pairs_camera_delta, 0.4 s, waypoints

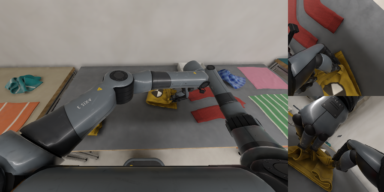R 192 -66 684, -69 41 60, -72 -46 -52, 0, tips 15 37 123, 24 50 125, 6 52 126, -13 47 121. L 184 24 613, -65 47 59, -76 -39 -52, 0, tips 15 -40 124, 24 -51 125, 6 -53 125, -13 -47 121. Base. Head 0 52. Camera 1357, 0 -62 -79

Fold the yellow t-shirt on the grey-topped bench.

R: position x=+3 y=+7 z=+1 rotation rx=+0.5 ry=-1.4 rz=+7.5 thumb thumb_x=+7 thumb_y=+36 thumb_z=-18 index index_x=-2 index_y=-24 index_z=-12 middle middle_x=+0 middle_y=-14 middle_z=-8 ring ring_x=+0 ring_y=+0 ring_z=+0 | L: position x=-8 y=+5 z=+2 rotation rx=+0.0 ry=-0.8 rz=+0.6 thumb thumb_x=+8 thumb_y=-40 thumb_z=-21 index index_x=-2 index_y=+23 index_z=-12 middle middle_x=+0 middle_y=+13 middle_z=-7 ring ring_x=+0 ring_y=+0 ring_z=+0 | base forward=+0 left=+0 turn_left=+0.0 | head pan=+0.1 tilt=+0.0
